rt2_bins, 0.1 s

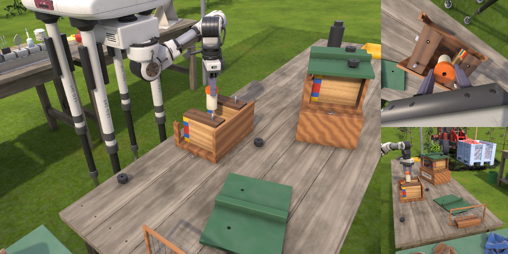R 548 33 212, 0 0 -100, -70 71 0, 45. Base. Camera 1127 -766 672, -55 64 -53, 77 63 -5

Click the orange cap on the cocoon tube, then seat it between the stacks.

0 128 128 115 128 128 128 173 128 128 128
